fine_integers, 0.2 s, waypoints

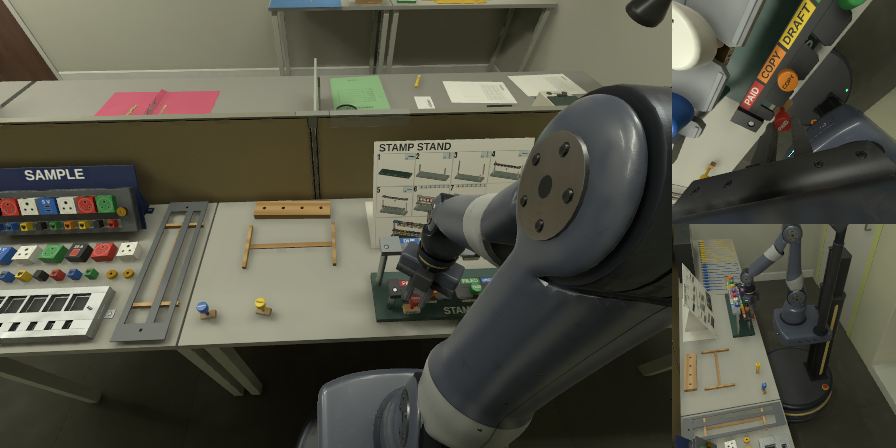R 295 -33 134, -14 11 -98, -61 -79 0, 21. Head -3 50. Camera 17 149 717, 64 -3 -77, -5 -100 0
29532,-3328,13381,-29126,9895,2627,2139,-511,8713

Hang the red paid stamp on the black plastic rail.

31516,-3461,13150,-29124,9896,2623,21,-536,8720
